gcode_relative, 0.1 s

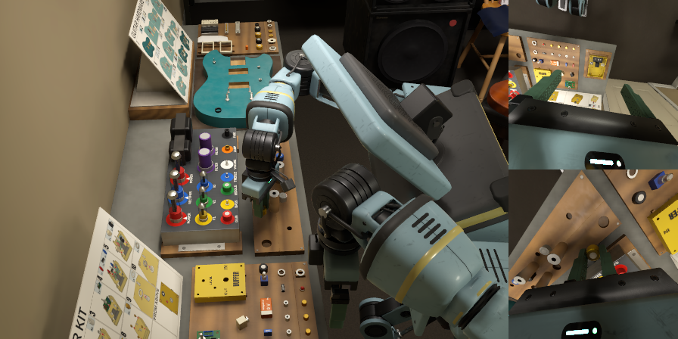R 450 -139 85, 0 0 -100, 43 90 0, 23. L 315 296 360, 0 0 -100, 0 100 0, 110. Base. Camera 404 811 1081, 5 -74 -67, -100 -5 -2

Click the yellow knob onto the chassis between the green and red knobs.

T1 G91 G1 X19.2 Y-9.6 Z4.8 A0.0 B0.0 C0.0 S11.6
